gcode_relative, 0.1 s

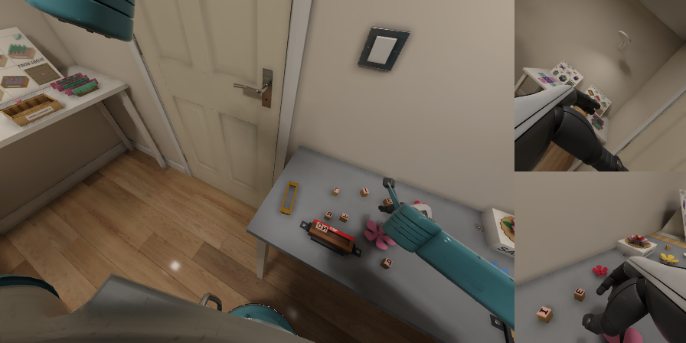R 504 -288 71, 56 14 -82, 24 -97 0, 22, tips 15 21 124, 15 73 125, 7 43 74. L 451 368 542, 93 35 -10, 35 -94 0, 96, tips 15 12 123, 21 -106 124, 4 -106 125. Base. Camera 141 20 561, 62 17 -77, 26 -96 0

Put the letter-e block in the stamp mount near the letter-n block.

T1 G91 G1 X2.3 Y-4.5 Z-1.4 A-0.1 B-0.1 C-0.5 S23.0
